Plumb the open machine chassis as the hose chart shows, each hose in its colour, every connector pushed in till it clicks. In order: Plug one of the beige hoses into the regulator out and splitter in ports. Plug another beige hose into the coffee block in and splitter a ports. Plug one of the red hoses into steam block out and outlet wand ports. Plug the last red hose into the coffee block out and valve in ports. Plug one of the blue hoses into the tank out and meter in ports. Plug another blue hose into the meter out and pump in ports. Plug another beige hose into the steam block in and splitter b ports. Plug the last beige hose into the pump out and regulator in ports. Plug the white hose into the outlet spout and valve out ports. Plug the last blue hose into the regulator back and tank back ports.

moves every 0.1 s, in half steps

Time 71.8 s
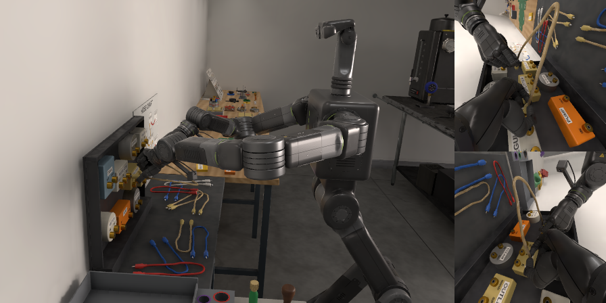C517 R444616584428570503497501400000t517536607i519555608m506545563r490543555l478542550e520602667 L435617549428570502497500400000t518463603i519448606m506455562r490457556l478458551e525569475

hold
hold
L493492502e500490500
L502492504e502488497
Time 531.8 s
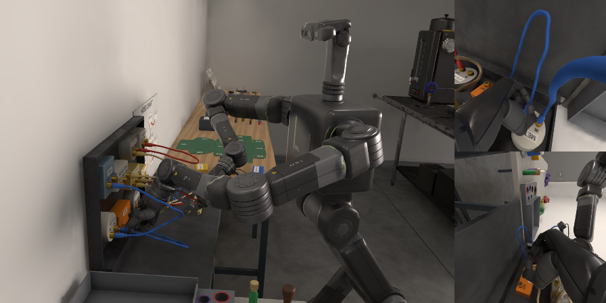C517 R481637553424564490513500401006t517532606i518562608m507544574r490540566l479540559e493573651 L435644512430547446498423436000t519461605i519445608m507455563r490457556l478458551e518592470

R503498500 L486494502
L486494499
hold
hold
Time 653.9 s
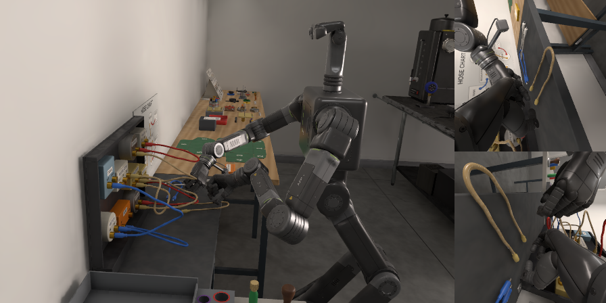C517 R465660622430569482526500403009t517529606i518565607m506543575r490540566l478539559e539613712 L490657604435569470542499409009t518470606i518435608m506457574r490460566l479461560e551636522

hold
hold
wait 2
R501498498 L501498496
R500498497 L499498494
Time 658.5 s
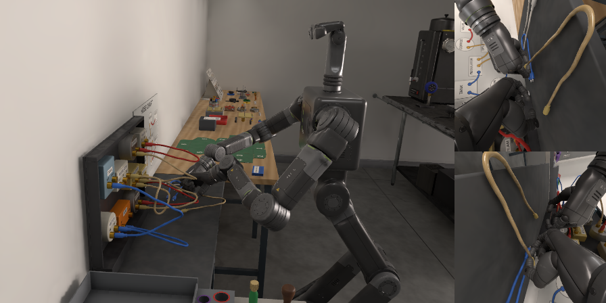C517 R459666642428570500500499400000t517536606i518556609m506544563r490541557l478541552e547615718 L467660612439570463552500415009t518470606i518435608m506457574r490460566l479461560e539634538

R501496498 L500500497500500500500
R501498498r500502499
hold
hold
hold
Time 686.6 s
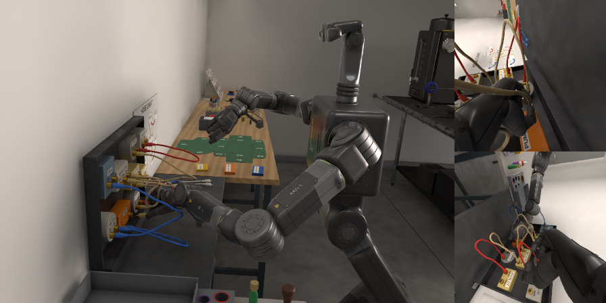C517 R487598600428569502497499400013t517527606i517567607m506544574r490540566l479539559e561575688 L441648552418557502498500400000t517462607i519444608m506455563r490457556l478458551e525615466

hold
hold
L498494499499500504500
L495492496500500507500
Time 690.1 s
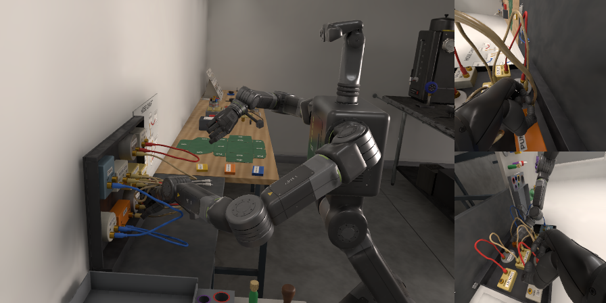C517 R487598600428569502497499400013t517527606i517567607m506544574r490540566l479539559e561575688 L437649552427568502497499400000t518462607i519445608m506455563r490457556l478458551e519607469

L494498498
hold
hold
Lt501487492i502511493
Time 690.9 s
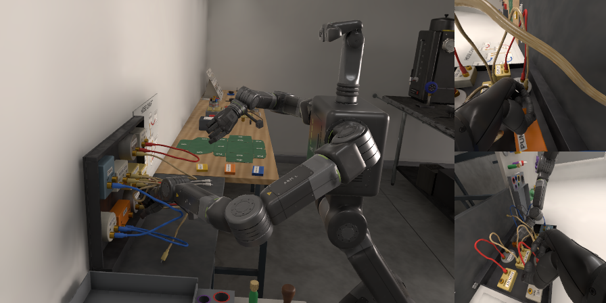C517 R487598600428569502497499400013t517527606i517567607m506544574r490540566l479539559e561575688 L436649552427568502497500400000t518459605i520449606m506455563r490457556l478458551e519607469

hold
Lr500500499
Lt501492495i502507496m500499498r500499498l500499498
Lt500497498i501503499m500499497
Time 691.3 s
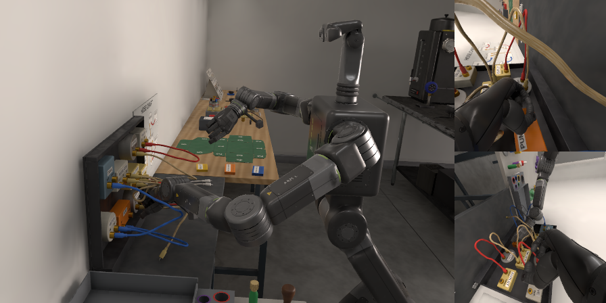C517 R487598600428569502497499400013t517527606i517567607m506544574r490540566l479539559e561575688 L436649552427568502497500400000t518459606i519449607m506454561r490456555l478457550e519607469

Lt499501499i500499500m500500499l500500499
Lm500501503r500501502l501501502
Lt500500499m500502505r500502504l501502504
Lm500501505r500502504
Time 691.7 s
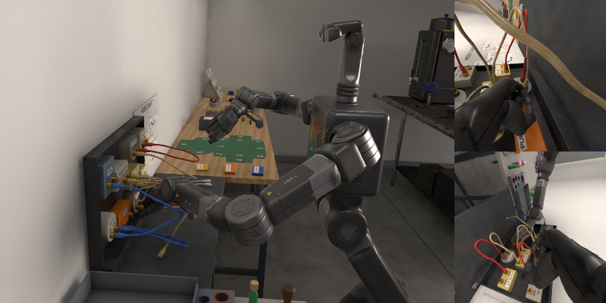C517 R487598600428569502497499400013t517527606i517567607m506544574r490540566l479539559e561575688 L436649552427568502497500400000t517460605i519447607m506456564r490458557l478459552e519607469

Lt501495498i501505498m500501504r500501503l501501503
Lt501489494i502510494m500500502l500500501
Lt502488493i503510493m500499498r500499498l500499499
Lt501494496i501505497m500500497l500499498
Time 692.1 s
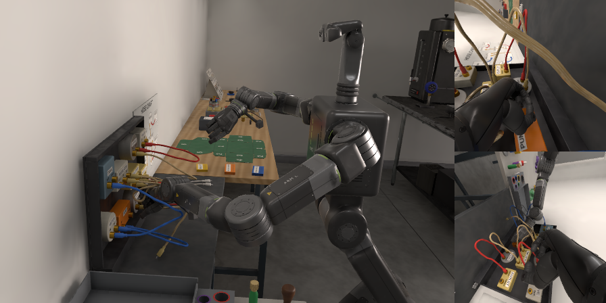C517 R487598600428569502497499400013t517527606i517567607m506544574r490540566l479539559e561575688 L436649552427568502497500400000t517459605i519449606m507456565r490458558l478459553e519607469

Lt500499499i500501500m500500497l500499498
Lt500501500i500499501m500499498r499499498l500499498
Lm500500501r499500500l500500501
Lm500500503r500501502l501501502
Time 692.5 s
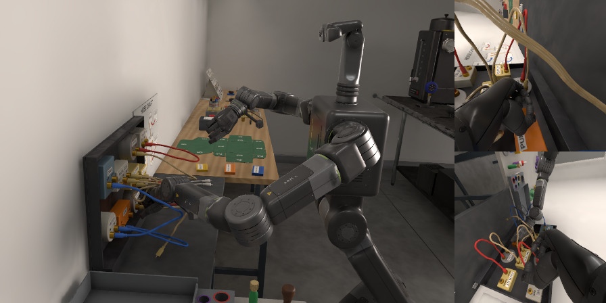C517 R487598600428569502497499400013t517527606i517567607m506544574r490540566l479539559e561575688 L436649552427568502497500400000t517461605i519448607m507456564r490457557l478458552e519607469

Lt501496498i501503498m500501504r500501503l501502503
Lt502491495i502508495m500500502
Lt502486491i502512491m500500499r500500499l501500500
L504506498t502490493i502509493m500500499r500501500l500499500
L507518498502500501500t501500498i500499498m500500503r500501503l500500502
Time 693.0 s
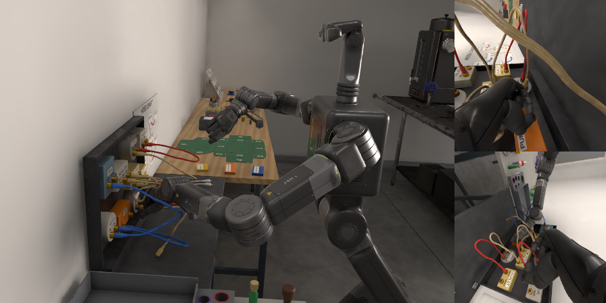C517 R487598600428569502497499400013t517527606i517567607m506544574r490540566l479539559e561575688 L436649552427568502497500400000t517459605i520448607m507456566r490458559l479460553e519608469

L512534497500498503500t500510501i499488501m500501506r500503504l501502503
L518548493499496504500t500514503i498486502m500500505r500501506l501502505
L526550482500492500500t499511503m500499503l500501504
L533544465500484493500m500500503r500499503
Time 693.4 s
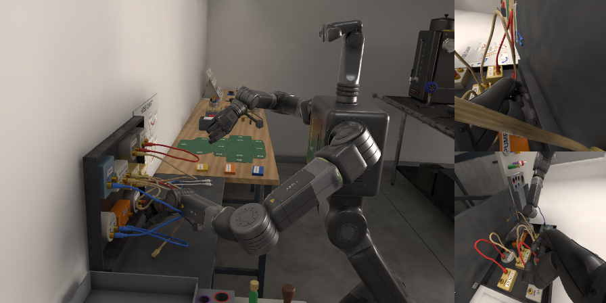C517 R487598600428569502497499400013t517527606i517567607m506544574r490540566l479539559e561575688 L439658551426567500500500400011t517471607i518435608m507456572r490460565l479461559e523614468

L532528454501478486500
L526512455503476482500t500499500
L519498457503476480500i500501500
L516496462504478478500
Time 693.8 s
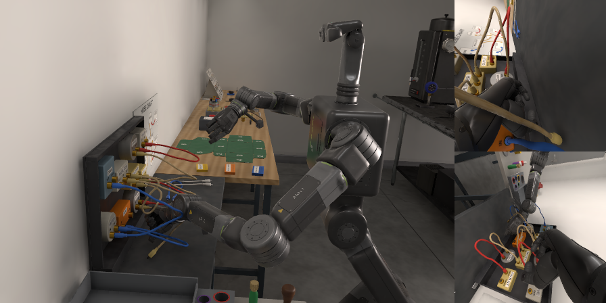C517 R487598600428569502497499400013t517527606i517567607m506544574r490540566l479539559e561575688 L445662542435575490516500401011t517472607i517434608m507457574r490460566l478461560e529618464

L513494465505478476500
L512496467506478475500i500501500
L511494471506480475500
L509492474508482476500
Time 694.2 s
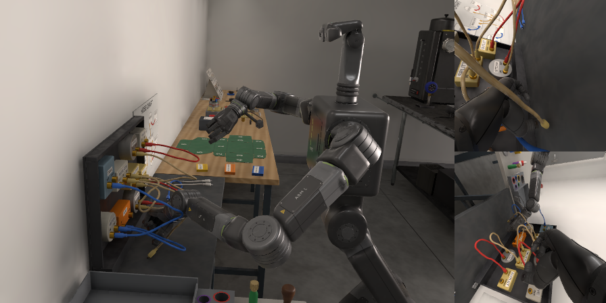C517 R487598600428569502497499400013t517527606i517567607m506544574r490540566l479539559e561575688 L448662535451586484531500405010t517471607i517435608m507457574r490460566l478461560e529617462

L509490477509484474500t501500500
L511490478510486473500t501500499
L513488482510488473500
L514490485511490476500
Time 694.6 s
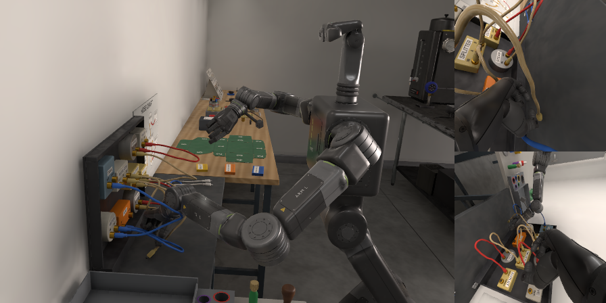C517 R487598600428569502497499400013t517527606i517567607m506544574r490540566l479539559e561575688 L451661531470594486541500409009t518470606i517435608m507457574r490460566l478461560e528615461

L513490490508492479500t500501500
L512490491506494485500
L509492494506498489500
L508494496503498492500
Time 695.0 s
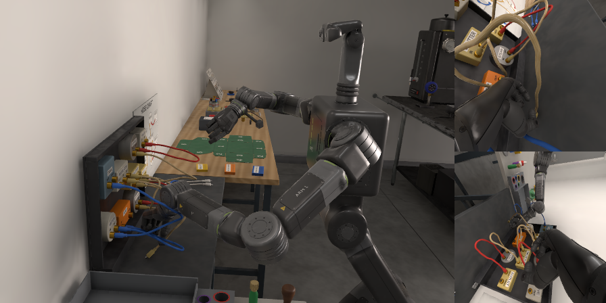C517 R487598600428569502497499400013t517527606i517567607m506544574r490540566l479539559e561575688 L453659530482598490544499410009t518470606i517435608m507457574r490460566l478461560e528613460

L505496496502498494500t499502501
hold
hold
L500500497
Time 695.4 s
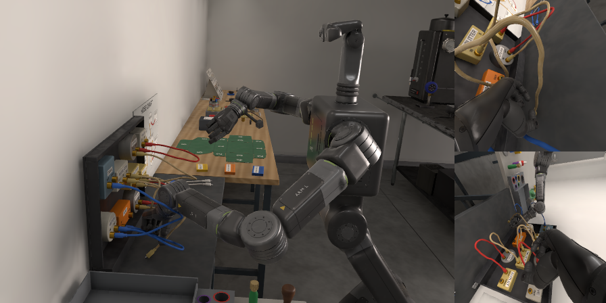C517 R487598600428569502497499400013t517527606i517567607m506544574r490540566l479539559e561575688 L454659530485598490545498411010t517471606i517435608m507457574r490460566l478461560e528613460

L494508495499500504500
L488518493498500509500
L486524492497500510500r500501500
L490528493
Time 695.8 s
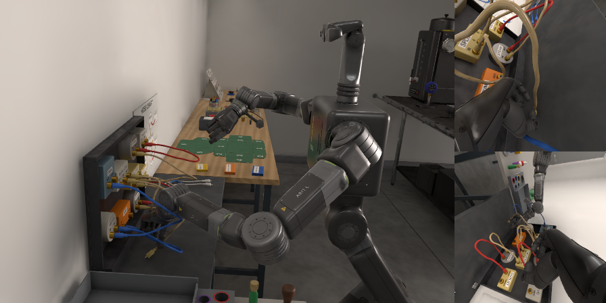C517 R488598600428569502497499400013t517527606i517567607m506544574r490540566l479539559e561575688 L452662529480597489545500411011t517472607i517435608m507457574r490460566l479461559e528614460

L495526494498500503500r499500500l500499501
L498524493r500499500
L499520494500498497500
Lt500499500
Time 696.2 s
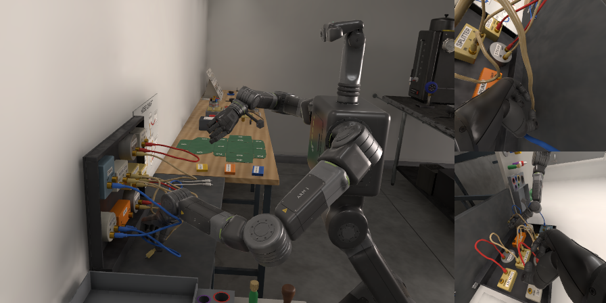C517 R488598600428569502497499400013t517527606i517567607m506544574r490540566l479539559e561575688 L451664529476596489545501411011t517471607i517435608m507457574r490460566l479461560e529616461

hold
hold
hold
L502510494492500507500
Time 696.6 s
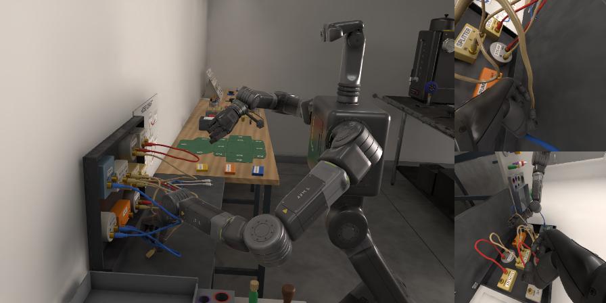C517 R488598600428569502497499400013t517527606i517567607m506544574r490540566l479539559e561575688 L451664529476596489545501411009t517470607i517435608m507457574r490459566l479461560e529616461

L505504496486500519500
L507506498487500518500
L505508496492500507500
L504508495496500502500l501501499
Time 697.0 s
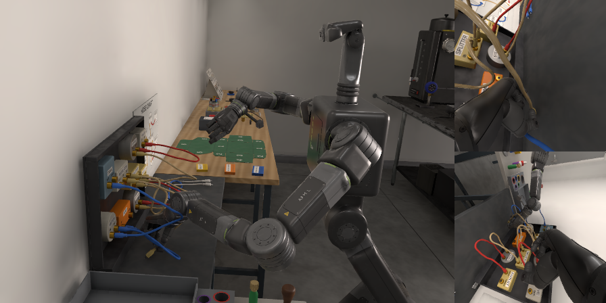C517 R487598600428569502497499400013t517527606i517567607m506544574r490540566l479539559e561575688 L451664529464592482545500411009t517470607i517435608m507457574r490459566l478460560e532617459

Le497496498
Lt500501500
hold
hold
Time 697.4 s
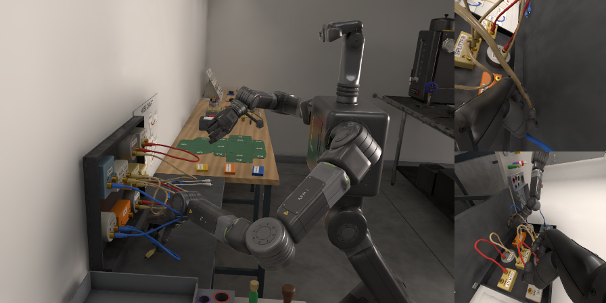C517 R487598600428569502497499400013t517527606i517567607m506544574r490540566l479539559e561575688 L451665529463591481545499411009t518470606i517435608m507457574r490459566l479461560e531617459

L506508495496500505500
L509510494493500512500
Lt500502500
L505504496499498504500
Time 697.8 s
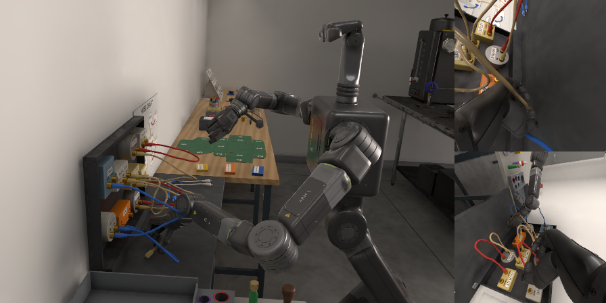C517 R487598600428569502497499400013t517527606i517567607m506544574r490540566l479539559e561575688 L452666528458588478545499411010t517471606i517435608m507457574r490459566l479461560e533618459

hold
hold
hold
L498498496500502500500l501499500
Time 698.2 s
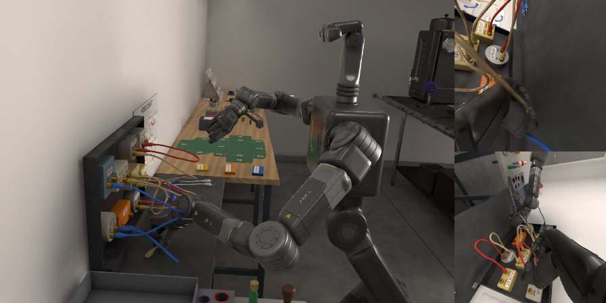C517 R487598600428569502497499400013t517527606i517567607m506544574r490540566l479539559e561575688 L452666528458588478545499411011t518472606i517435608m507457574r490459566l479461560e533619459

L493498492500502503500
L490498490499500504500t500500499
L490500493499500504500t500499500
L494500495
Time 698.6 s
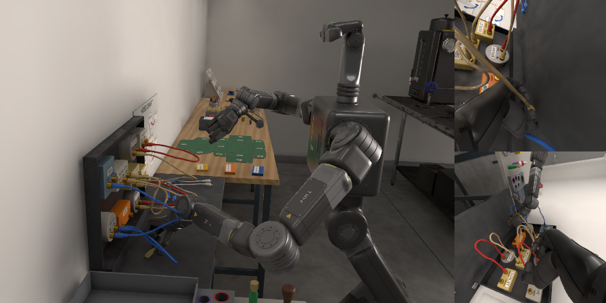C517 R487598600428569502497499400013t517527606i517567607m506544574r490540566l479539559e561575688 L451666527455587478545500410010t518471606i517435608m507457574r490459566l480461559e533619458

L495500496
hold
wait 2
Lt500495500i501505500l499500500
hold
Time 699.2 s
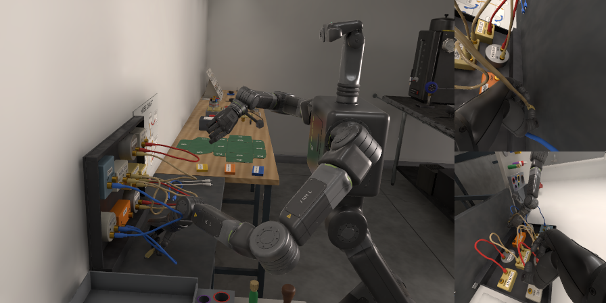C517 R487598600428569502497499400013t517527606i517567607m506544574r490540566l479539559e561575688 L450666527455586478544500410006t518469606i518438608m507457574r490459566l480461559e534619458

Li501505500
Li501505500
Li500505500
Lt500498500i500505500
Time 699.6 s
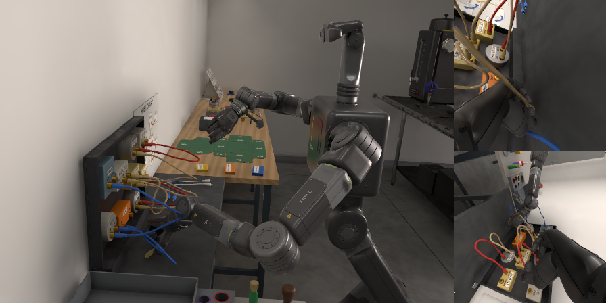C517 R487598600428569502497499400013t517527606i517567607m506544574r490540566l479539559e561575688 L450666527455586478544500410000t518466606i519444608m507457574r490459566l479461559e534619458

Lt500497500i501505499
Lt500497500i501505499
Lt500497498i501505497
Lt501488493i502512492m500500497r500500497l500500498
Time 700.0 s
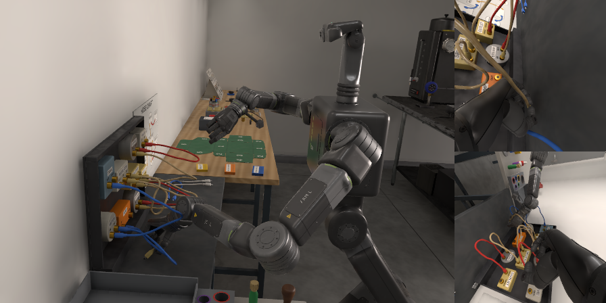C517 R487598600428569502497499400013t517527606i517567607m506544574r490540566l479539559e561575688 L450666527455586478544500410000t518464606i519447608m507457574r490459566l479461559e534619458

Lt503480487i504518486
Lt503479487i504519486m500500497r500500497l500500497
Lt502483490i503516490m500500497r500500497
Lt502485492i503514492m500500497l500500498
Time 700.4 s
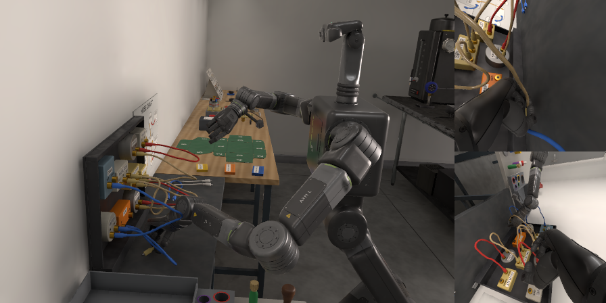C517 R487598600428569502497499400013t517527606i517567607m506544574r490540566l479539559e561575688 L450666527455586478544500410000t518463605i520449606m507457569r490460562l479461556e533619458

Lt501488494i502511494m500500497r500500497l500500498
Lt501491495i502509495m500500497l500499498
Lt501490495m500499498r499499498
L502500497500500500500t501489494i502510494
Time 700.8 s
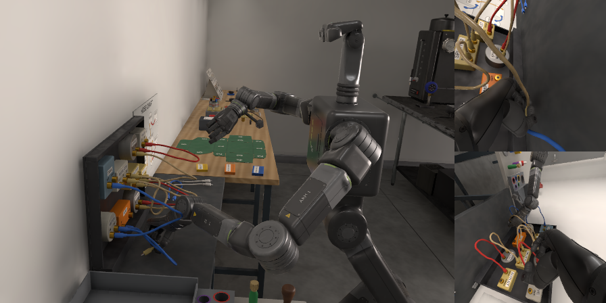C517 R487598600428569502497499400013t517527606i517567607m506544574r490540566l479539559e561575688 L450666527455586478544500410000t518463605i519449607m507456566r490459559l479459554e533618458

L509498502499502504500t501488494i502511494
L516498509497504510500i502511493r500499500
L521496518494508515500t501487493i502512493
L525496526493514520500t501486493i502512492
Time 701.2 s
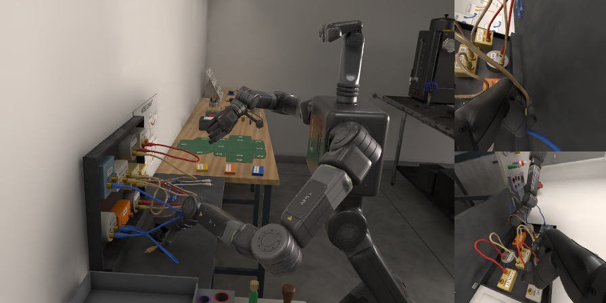C517 R487598600428569502497499400013t517527606i517567607m506544574r490540566l479539559e561575688 L453665530447582477540500408000t518463605i520449607m507456566r490458559l479459554e535620458

L523494532493518522500i502513492m500500499r500499499l500500499
L522496534492520524500t501490495i502509495m500500498r500499498l500499498
L516496539492522524500m500500497r500499497
L512496541493524522500i502509495
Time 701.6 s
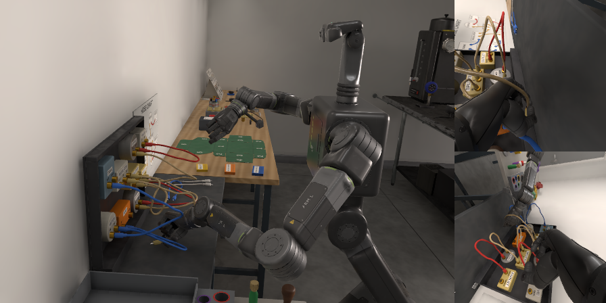C517 R487598600428569502497499400013t517527606i517567607m506544574r490540566l479539559e561575688 L456664538432570481526500404000t518463606i519449607m507456563r490457557l478458552e538623459

L506496542496526522500l500500499
L501494546499528519500
L491496546499528514500m500499500
L481494543499528512500
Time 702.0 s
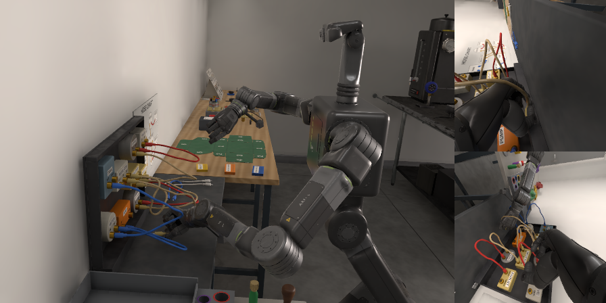C517 R487598600428569502497499400013t517527606i517567607m506544574r490540566l479539559e561575688 L455663547422562493509500400000t518463606i519449607m507455563r490457556l478459551e536623461

L473498533500522507500
L469498522500514503500
L480498510
L493496502502502501500
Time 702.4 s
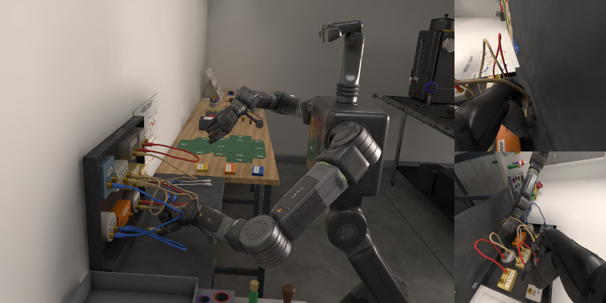C517 R487598600428569502497499400013t517527606i517567607m506544574r490540566l479539559e561575688 L450663553420560502498500400000t518463606i519449607m507455563r490457556l478459551e529618464

hold
hold
hold
L488494499498500499500
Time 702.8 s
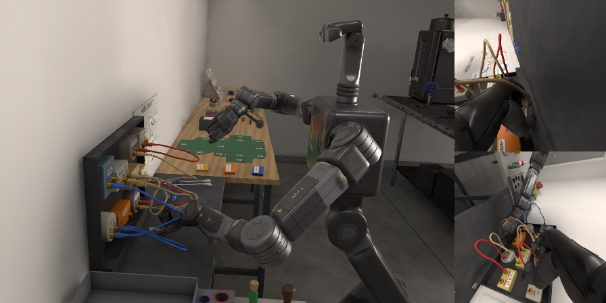C517 R487598600428569502497499400013t517527606i517567607m506544574r490540566l479539559e561575688 L450663552420559502498501400000t518463606i519449607m507455563r490457556l478459551e529618464

L476486499
L468472499498502496500
L471462499499502492500
L478456499500500493500
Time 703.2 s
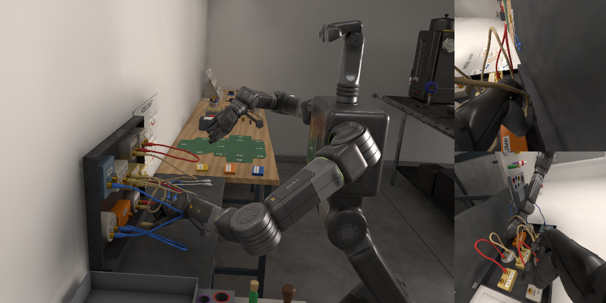C517 R487598600428569502497499400013t517527606i517567607m506544574r490540566l479539559e561575688 L443657552422562502497500400000t518463606i519449607m507455563r490457556l478459551e523611465

L486458499
L493464500500500497500
L496472499500500497500
L501486498500500497500
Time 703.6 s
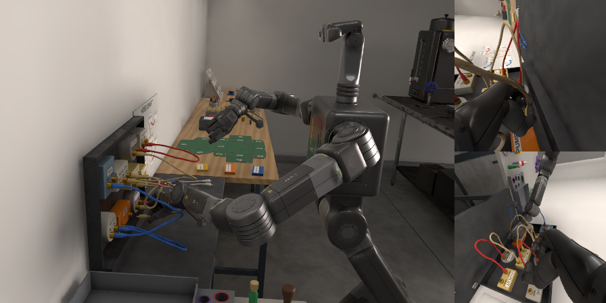C517 R487598600428569502497499400013t517527606i517567607m506544574r490540566l479539559e561575688 L442651553423564502497500400000t518463606i519449607m507455563r490457556l478459551e519605464

L501492498
hold
hold
hold
L493498500
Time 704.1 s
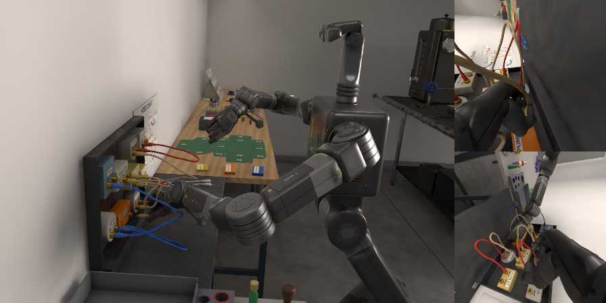C517 R487598600428569502497499400013t517527606i517567607m506544574r490540566l479539559e561575688 L441651553423564502497500400000t518463606i519449607m507455563r490457556l478459551e519604464

L483498500
L481498499
L486498499
L488498499
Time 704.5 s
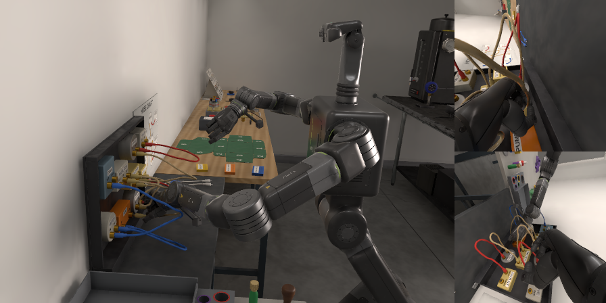C517 R487598600428569502497499400013t517527606i517567607m506544574r490540566l479539559e561575688 L438652553424564502497500400000t518463605i519449607m507455563r490457556l478459551e518603466

L488496499
L490496497t501487494i502511493
Lt502485492i503513492
Lt502483491i503515491
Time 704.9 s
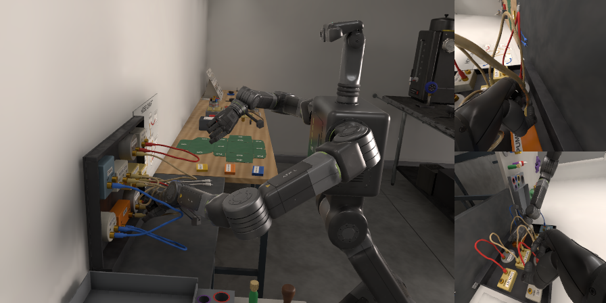C517 R488598600428569502497499400013t517527606i517567607m506544574r490540566l479539559e561575688 L438651553423564502497500400000t518463605i520449606m507455563r490457556l478459551e517602467

Lt502482490i503516489
Lt502480489i504518488
hold
L492496494500498500500
L489496492
L484496491
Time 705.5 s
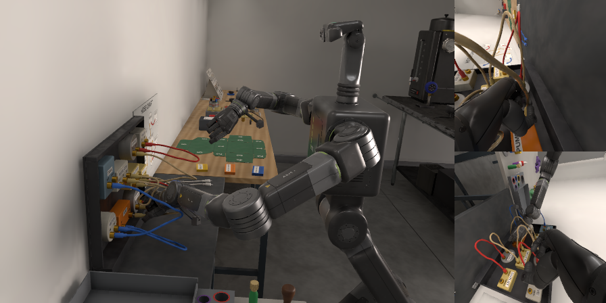C517 R488598600428569502497499400013t517527606i517567607m506544574r490540566l479539559e561575688 L438651553424564502497500400000t518462604i520449606m507455563r490457556l478459551e517602467

L482496491
L479496492
L477496491
L477496491
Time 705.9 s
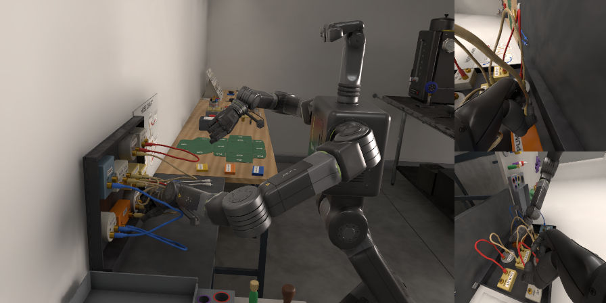C517 R488597600427569502497499400013t517527606i517567607m506544574r490540566l479539559e561575688 L436651552423564502497500400000t518462603i520449605m507455563r490457556l478459551e516601467

L479498492
hold
hold
L475500494
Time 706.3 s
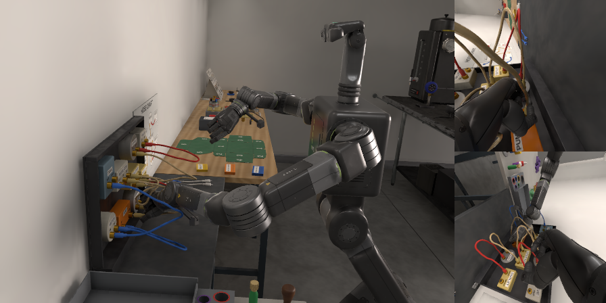C517 R488597600427569502497499400013t517527606i517567607m506544574r490540566l479539559e561575688 L436651552423564502497500400000t519462603i520449604m507455563r490457556l478459551e516601467

L469500492
L464498491t502480490
L464496491
L467496491
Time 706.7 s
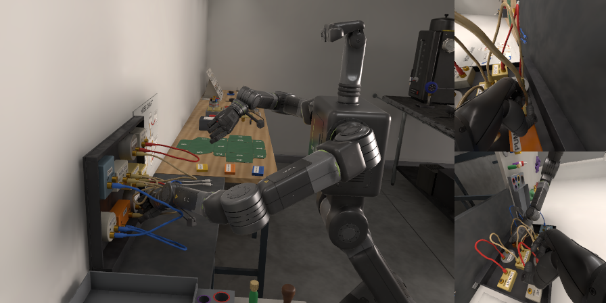C517 R488597600427569502497499400013t517527606i517567607m506544574r490540566l479539559e561575688 L434652552424564502497500400000t519462602i520449603m507455563r490457556l478459551e515600469

L466494489
hold
L470492490i503517492
L482492494i503517493
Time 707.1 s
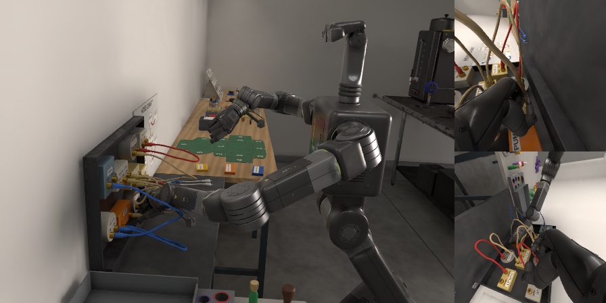C517 R488597600427569502497499400013t517527606i517567607m506544574r490540566l479539559e561575688 L434652552423564502497500400000t519461601i520449602m507455563r490457556l478459551e515599469

L492492497t502481493
L492492497
Lt502480491i504518491
hold
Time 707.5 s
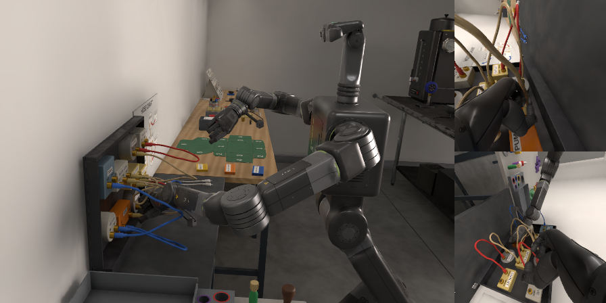C517 R488598600428569502497499400013t517527606i517567607m506544574r490540566l479539559e561575688 L434652552423564502497500400000t519462603i520449604m507455563r490457556l478459551e516601468

Lt502480490i504518490
hold
L485494496500498500500t502482491i503515491m500501501
Lt500493498i501504498m500501504r500500503l501502502
